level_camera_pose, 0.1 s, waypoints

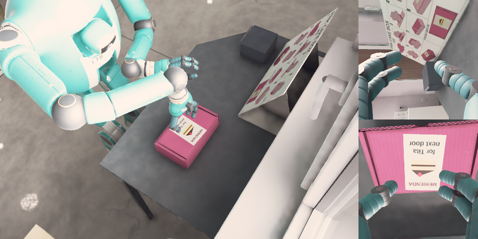R -96 1036 602, 2 100 -1, 58 0 81, 54, tips 0 -36 146, 12 35 146, -12 35 147. L -58 1031 812, 99 13 -2, -13 99 0, 43, tips 0 31 145, 12 -29 147, -12 -30 146. Base. Camera 1185, -9 86 51, 99 11 0
R476759401502600499558500581054t500500500i500500500m500500500 L485758453599513498487599500043t500500500i500500500m500500500 B500500500

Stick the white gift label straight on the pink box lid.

R481753395505600498558499582054i500501500 L486756455599513498487599500043
